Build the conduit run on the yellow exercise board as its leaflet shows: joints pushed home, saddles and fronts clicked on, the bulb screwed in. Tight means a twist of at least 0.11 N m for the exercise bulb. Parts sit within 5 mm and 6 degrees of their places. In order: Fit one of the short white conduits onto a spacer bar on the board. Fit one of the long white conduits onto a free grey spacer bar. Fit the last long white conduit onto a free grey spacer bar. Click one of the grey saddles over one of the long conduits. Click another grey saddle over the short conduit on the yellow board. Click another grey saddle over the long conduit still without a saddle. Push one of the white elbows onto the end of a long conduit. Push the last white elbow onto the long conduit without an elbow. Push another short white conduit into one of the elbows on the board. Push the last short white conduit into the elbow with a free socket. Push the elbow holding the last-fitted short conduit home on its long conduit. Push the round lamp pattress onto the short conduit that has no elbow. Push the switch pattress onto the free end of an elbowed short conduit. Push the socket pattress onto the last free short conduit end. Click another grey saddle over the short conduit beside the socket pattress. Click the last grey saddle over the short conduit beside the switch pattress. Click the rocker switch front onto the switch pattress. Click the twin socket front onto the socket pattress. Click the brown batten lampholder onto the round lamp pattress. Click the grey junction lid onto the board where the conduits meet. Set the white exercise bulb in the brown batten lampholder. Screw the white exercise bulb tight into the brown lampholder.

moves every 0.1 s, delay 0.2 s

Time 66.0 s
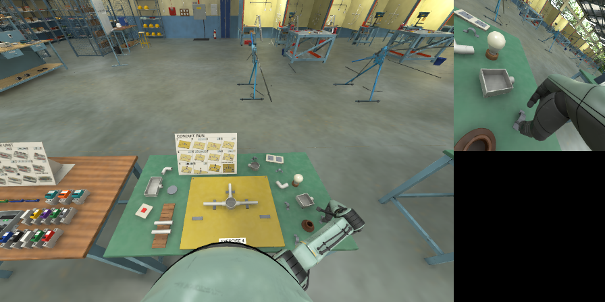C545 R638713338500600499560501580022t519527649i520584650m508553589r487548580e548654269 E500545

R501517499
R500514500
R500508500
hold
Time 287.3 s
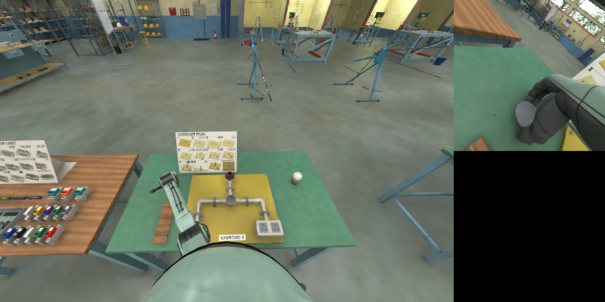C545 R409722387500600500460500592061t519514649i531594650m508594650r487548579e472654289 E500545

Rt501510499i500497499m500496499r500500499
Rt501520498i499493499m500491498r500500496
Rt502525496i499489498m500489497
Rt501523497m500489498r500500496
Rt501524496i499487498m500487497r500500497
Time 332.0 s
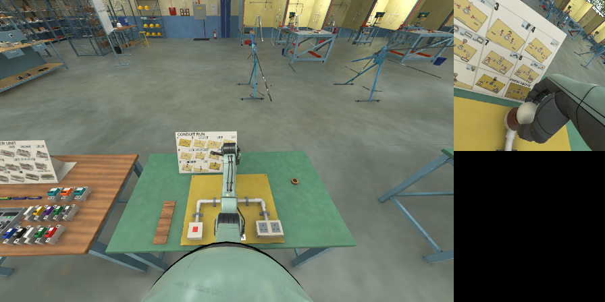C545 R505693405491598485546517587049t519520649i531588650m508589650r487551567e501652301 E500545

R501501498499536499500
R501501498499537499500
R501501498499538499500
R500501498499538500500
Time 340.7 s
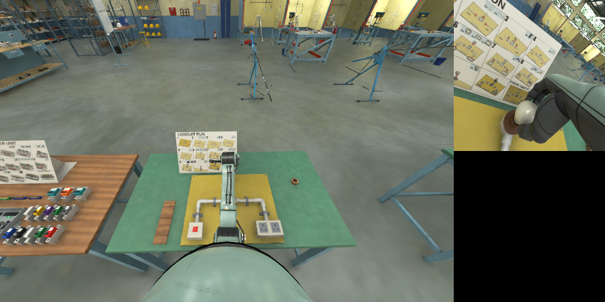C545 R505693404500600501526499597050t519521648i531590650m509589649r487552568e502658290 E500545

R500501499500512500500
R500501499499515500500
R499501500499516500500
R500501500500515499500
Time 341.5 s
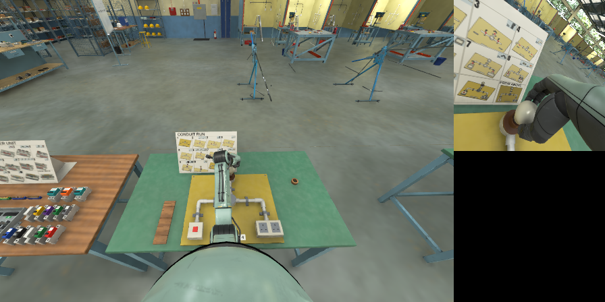C545 R506694404500600501558500581049t519521648i531590650m509589649r487552568e498657293 E500545

R500501500499511500500
R500501500499511499500
R499501500500510499500
R499500500500509500500
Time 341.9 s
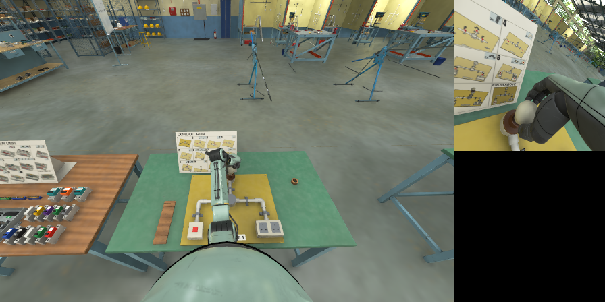C545 R506694404499600500572500569049t518521648i531590650m508589650r487552568e496655296 E500545

R500500500500509500500t505513499
R500501500500509500500
R500500500500508500500
R500500500500507500500
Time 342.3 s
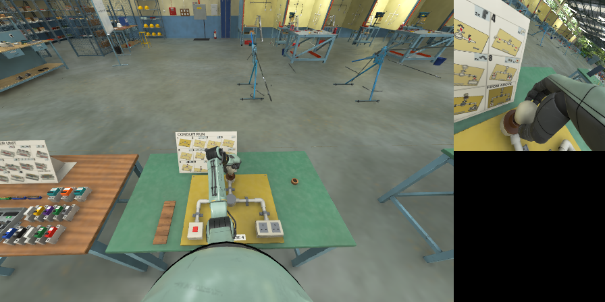C545 R506694404500600501581500559049t518521648i531590650m508590650r487552568e494653299 E500545

R499501500500506500500
R499501500500506500500
R500501500499506499500
hold
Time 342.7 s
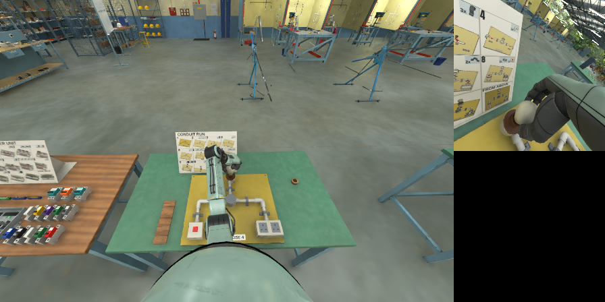C545 R506694404500600501586500551049t518521649i531590650m508589650r487552568e493652300 E500545

R500501501500501500500
hold
R500501500
R500501500500501500500
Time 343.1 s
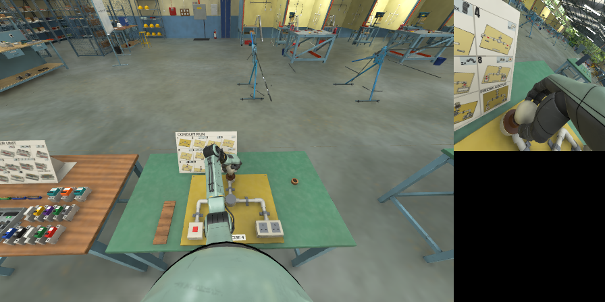C545 R506694404500600500588500547049t519521649i531590650m508589650r487552568e493651301 E500545

R500501500500503500500
R499501500500505500500
R499501500500506500500
R500501500500506500500t506513498i498492499
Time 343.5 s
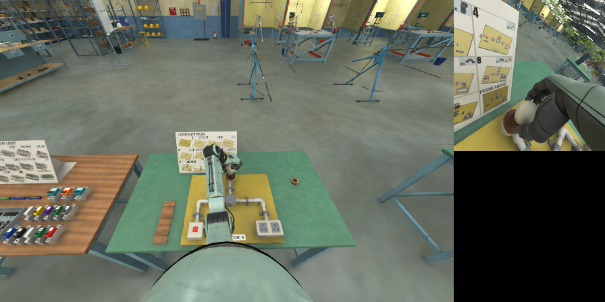C545 R506694404500600501589500545049t519521649i531590650m508589650r487552568e493651302 E500545

R500501500500506500500
R500501500500505500500
hold
R500500501500502499500
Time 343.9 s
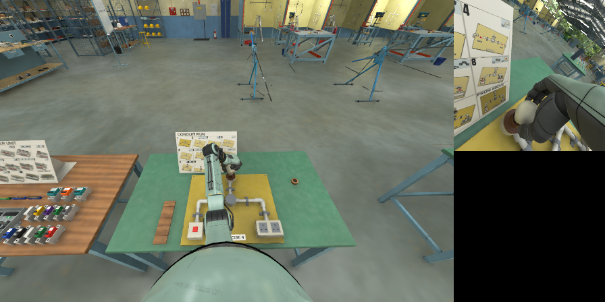C545 R506694404500600501592500538049t518521648i531590650m508589650r487552568e492650304 E500545

hold
R499501501500501500500
hold
R500501500500503500500
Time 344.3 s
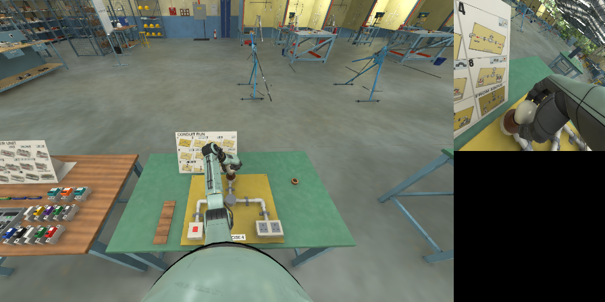C545 R506694404500600501593499536049t519521648i531590650m508589650r487552568e492649304 E500545

R500501500500506500500
R500501500500507500500
R500501500500506500500
R499501500500505500500
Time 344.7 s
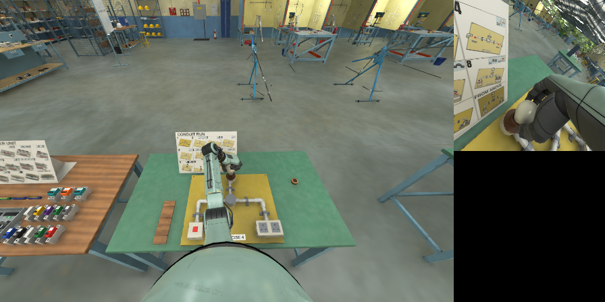C545 R506694404500600501595500532049t519521648i531590650m508589650r487552568e491648306 E500545

R499500501500505500500
R500500501500504500500
hold
hold
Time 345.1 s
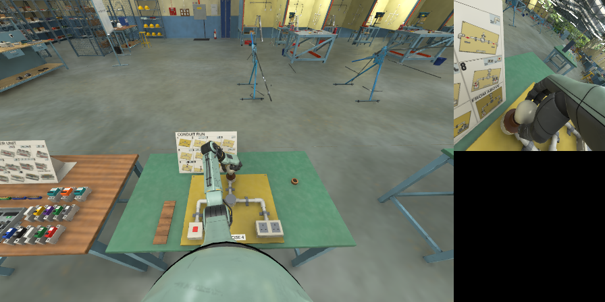C545 R506694404500600501597500526049t519521648i531590650m508589650r487552568e491647307 E500545

R499501500500499500500
R498501500500496500500
R497501500499493500500
R496501500500491500500
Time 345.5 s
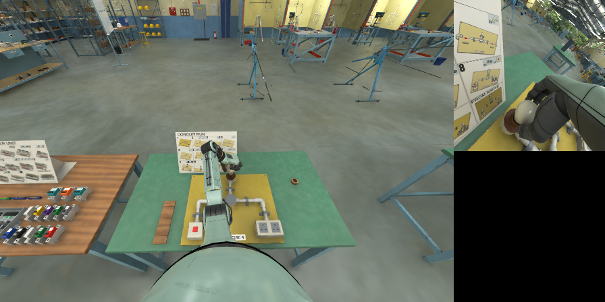C545 R506694404500600501596500527049t520522648i531590650m508589650r487552568e491647306 E500545

R496501499500490500500
R496501499500490500500
R497501499500492500500t501513498m501496499
R498501499500494500500
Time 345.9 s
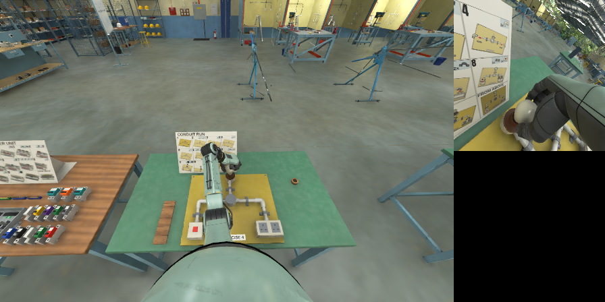C545 R504694404500600500592499540049t523521649i530590650m508588649r487552568e492650303 E500545

Rt499513498
hold
hold
hold
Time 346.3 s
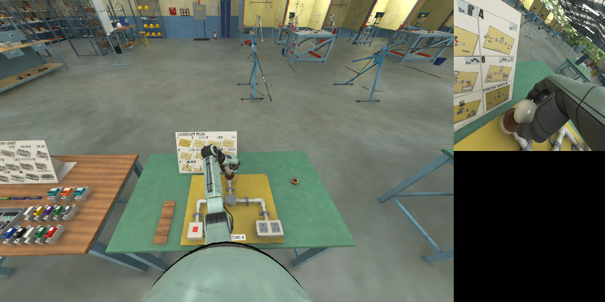C545 R504694403501600501588499547049t522521649i530590650m508588649r487552568e492651301 E500545

R500501498
R500501497500499500500
R500501497t499513498
hold
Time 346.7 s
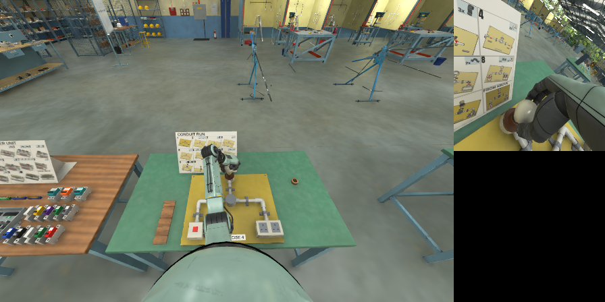C545 R504694403500600501588499547049t522521648i530590650m508588650r487552568e492652300 E500545

hold
hold
R500501499
R500501497499501500500t498513498
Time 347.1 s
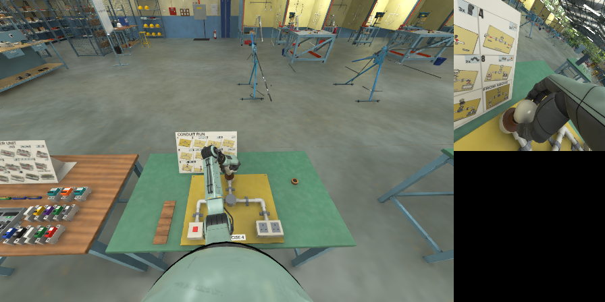C545 R504694402500600501588499547049t521522648i530590650m508589650r487552568e492652300 E500545

hold
hold
R500501500500500500500
hold
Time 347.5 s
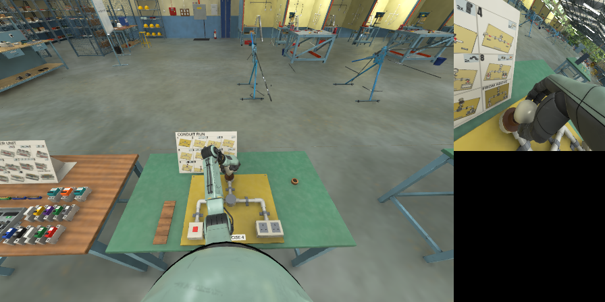C545 R504694402500600500588500547049t519522648i530590650m508589650r487552568e492652300 E500545

hold
R502501500500502500500
R503501502500503500500
R504501503500503500500
R504501503500502500500
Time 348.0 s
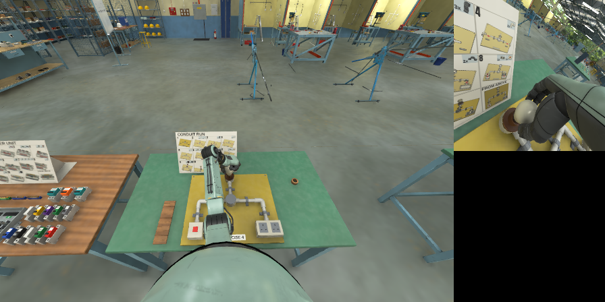C545 R504694402500600500590500545049t519522648i530590650m508589650r487552568e492652301 E500545

hold
hold
hold
hold
Rt502512499
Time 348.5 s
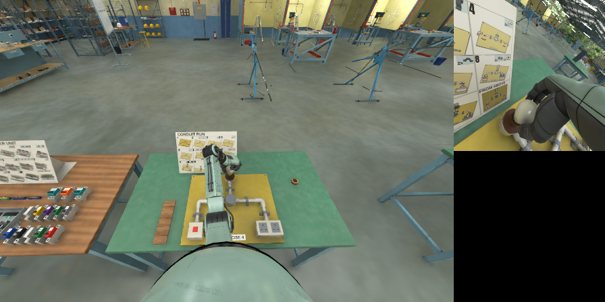C545 R505694403500600500590500543048t518522648i530590650m508589650r487552568e492651302 E500545

R501498500
hold
hold
hold
Rt501506499i500496499m500498499
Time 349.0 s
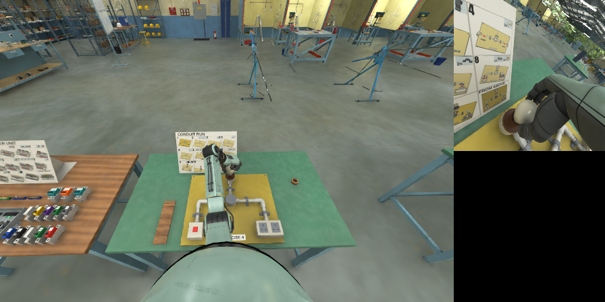C545 R506694403500600500590500543048t519522649i530590650m508588650r487552568e492651302 E500545

R499500500500501500500t499500500i500499500m500499500
Rt500499500i500501500m500501500
hold
Rt500499500i500501500m500502500
Ri500501500
Rt500495500i500505500m500505500r500500501
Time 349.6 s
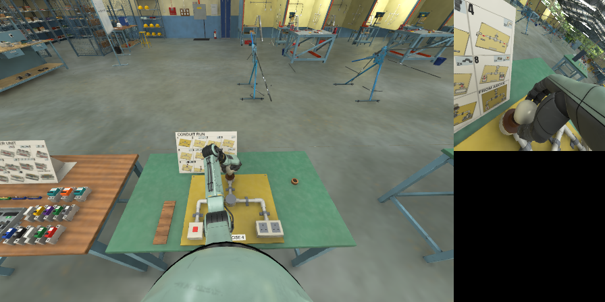C545 R505694403500600500591500542052t519520649i531592650m508590650r487552568e492651302 E500545

Rt500493500i500510500m500509500r500498505
Rt501491500i500511500m500511500r500499506
Rt501490500i500510500m500511500r500499506
Ri500505500r500499506
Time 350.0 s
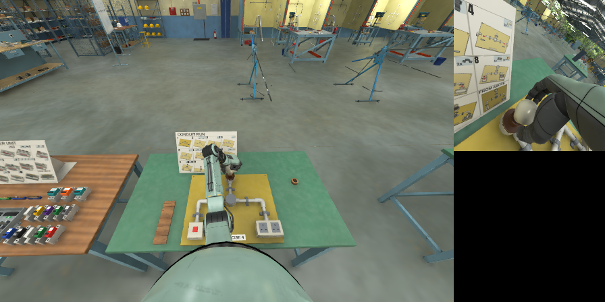C545 R505694403500600500591500542067t519513649i531601650m508599650r487551572e492651302 E500545

Rt500496500r500498505
Rr500498504
hold
hold
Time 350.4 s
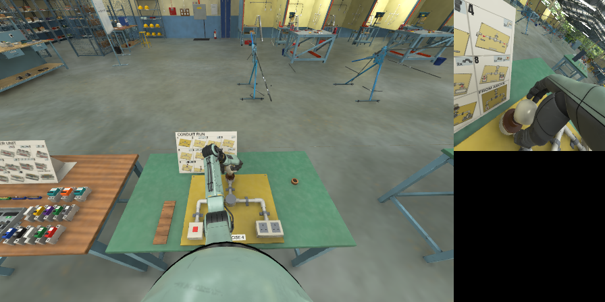C545 R505694403500600500591500542080t519506649i531606650m509606650r487549579e492651302 E500545

Rr500500501
R499499499
R499498499
R500495500
R500489500
R500480500
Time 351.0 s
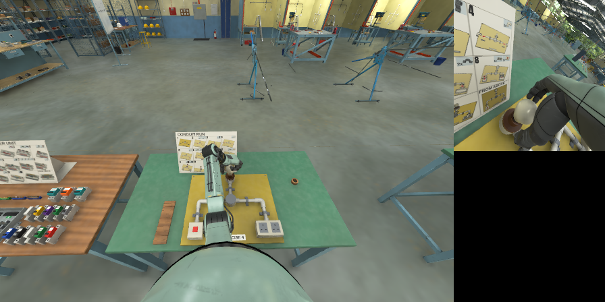C545 R505693403500600500591500542080t519506649i531606650m509606650r487548580e492651302 E500545

R500470500
R500464497
R501460491
R501462486
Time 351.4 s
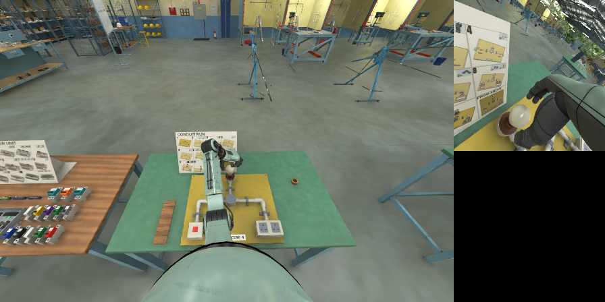C545 R505681402500600501591500542080t519506649i531606650m509606650r487548580e492650304 E500545

R501467482
R500475482
R500484486
R500492492
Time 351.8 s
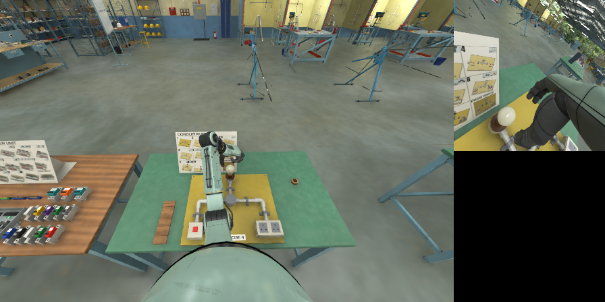C545 R506666395500600501591500542080t519506649i531606650m508606650r487548580e492650303 E500545

R500497497
hold
hold
hold
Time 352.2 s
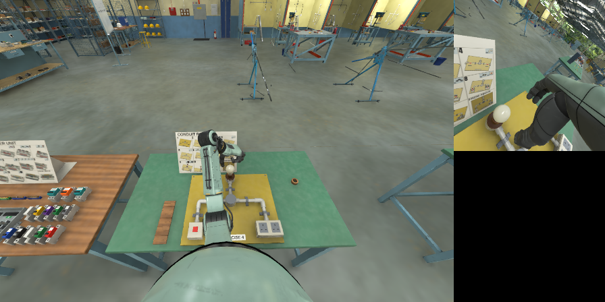C545 R506664393500600501591500542080t519506649i531606650m508606650r487548580e492650303 E500545

hold
hold
hold
hold
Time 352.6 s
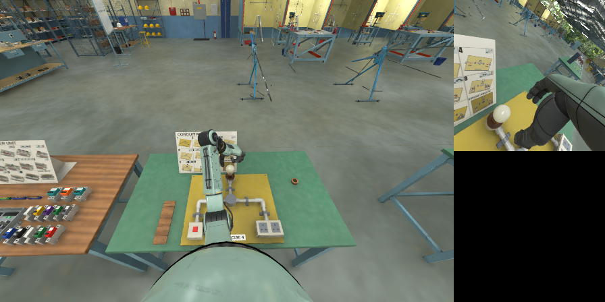C545 R506664393500600500591500542080t519506649i531606650m508606650r487548580e492650303 E500545

hold
hold
hold
hold
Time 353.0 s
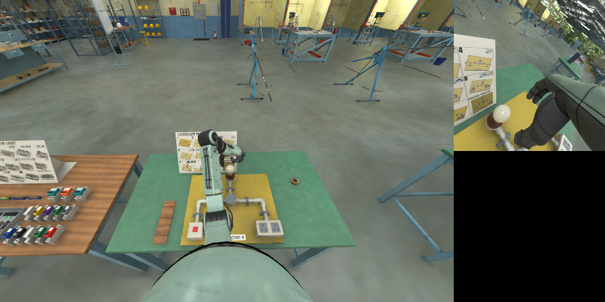C545 R506664393500600500591500542080t519506649i531606650m508606650r487548580e492650303 E500545

done
